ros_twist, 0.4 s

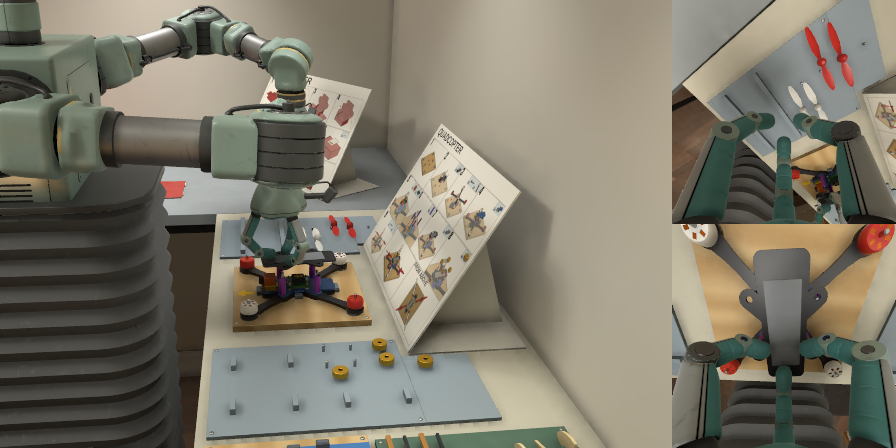R 408 4 70, 1 -1 -100, -44 -90 0, 29, tips 0 -25 133, 24 13 133, -13 7 127. L 448 304 130, 0 0 -100, 100 -5 0, 25, tips 0 21 147, 18 -10 147, -18 -10 146. Base. Camera 364 -1097 572, 12 92 -37, 99 -12 2

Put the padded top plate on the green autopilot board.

right_twist: {linear: {x: -0.003, y: 0.000, z: -0.008}, angular: {x: 0.03, y: 0.04, z: -0.12}}
right_gripper: {position: 0.013}
right_thumb: {thumb_x: 0.000, thumb_y: 0.000, thumb_z: 0.000}
right_index: {index_x: 0.000, index_y: 0.000, index_z: 0.000}
right_middle: {middle_x: 0.000, middle_y: 0.000, middle_z: 0.000}
left_twist: {linear: {x: 0.000, y: 0.000, z: 0.000}, angular: {x: 0.00, y: 0.00, z: 0.00}}
left_gripper: {position: 0.026}
left_thumb: {thumb_x: 0.000, thumb_y: 0.000, thumb_z: 0.000}
left_index: {index_x: 0.000, index_y: 0.000, index_z: 0.000}
left_middle: {middle_x: 0.000, middle_y: 0.000, middle_z: 0.000}
cmd_vel: {linear: {x: 0.000, y: 0.000}, angular: {z: 0.000}}
